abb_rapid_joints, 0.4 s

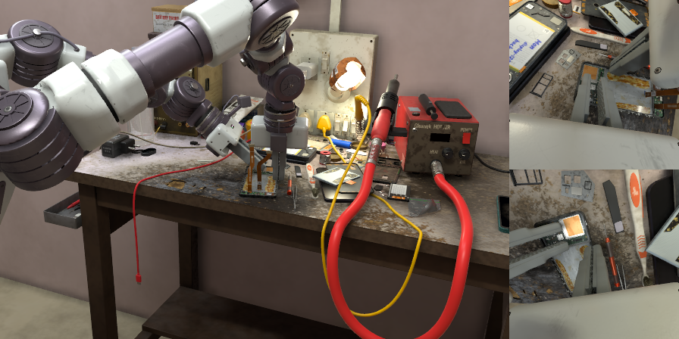R joints -56 146 31 82 -46 27 -58, 609 -344 -1, 16 4 -99, 29 -96 1, 1. L joints 98 -17 -124 48 -12 20 -69, 632 -304 10, 23 -73 -64, -95 -30 0, 13. Torso joints 490. Camera -458 -720 462, 86 35 -36, 38 -92 2
T_ROB_R: MoveAbsJ [-56.2,146.4,31.1,82.2,-45.5,27.1,-58.3], vmax, fine, tool0;
T_ROB_R: g_MoveTo 1.3;
T_ROB_L: MoveAbsJ [97.7,-17.2,-123.5,48.3,-11.7,20.4,-68.9], vmax, fine, tool0;
T_ROB_L: g_MoveTo 13.0;
Set_torso [489.6];

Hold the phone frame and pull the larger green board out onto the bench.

T_ROB_R: MoveAbsJ [-57.7,146.4,31.1,81.7,-44.7,26.7,-58.4], vmax, fine, tool0;
T_ROB_R: g_MoveTo 0.0;
T_ROB_L: MoveAbsJ [97.1,-17.8,-123.8,47.0,-11.8,21.0,-69.0], vmax, fine, tool0;
T_ROB_L: g_MoveTo 6.0;
Set_torso [488.5];
